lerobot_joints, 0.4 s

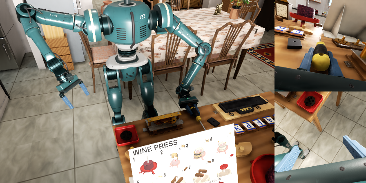R joints 6 110 -42 127 -73 22 -33, 339 -351 177, 36 37 -86, 71 -71 -1, 110. L joints 42 48 -112 85 -65 -73 -34, 475 279 27, 100 -7 -5, -7 -100 1, 33. Torso joints 439. Base. Camera 1154 -261 816, -76 21 -61, 28 96 -1
{"right_j1.pos": 6.4, "right_j2.pos": 109.8, "right_j3.pos": -41.9, "right_j4.pos": 126.9, "right_j5.pos": -72.5, "right_j6.pos": 22.2, "right_j7.pos": -33.0, "right_grip.pos": 100, "left_j1.pos": 42.5, "left_j2.pos": 47.8, "left_j3.pos": -112.4, "left_j4.pos": 85.5, "left_j5.pos": -65.1, "left_j6.pos": -73.1, "left_j7.pos": -34.2, "left_grip.pos": 30, "t1.pos": 439.0, "forward.pos": 0.0, "left.pos": 0.0, "turn_left.pos": 0.0}

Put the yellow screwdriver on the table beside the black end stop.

{"right_j1.pos": 6.3, "right_j2.pos": 109.7, "right_j3.pos": -41.7, "right_j4.pos": 126.9, "right_j5.pos": -72.7, "right_j6.pos": 22.3, "right_j7.pos": -32.8, "right_grip.pos": 100, "left_j1.pos": 40.8, "left_j2.pos": 45.3, "left_j3.pos": -112.1, "left_j4.pos": 80.9, "left_j5.pos": -65.5, "left_j6.pos": -73.0, "left_j7.pos": -32.1, "left_grip.pos": 0, "t1.pos": 439.1, "forward.pos": 0.1, "left.pos": -0.1, "turn_left.pos": 0.0}
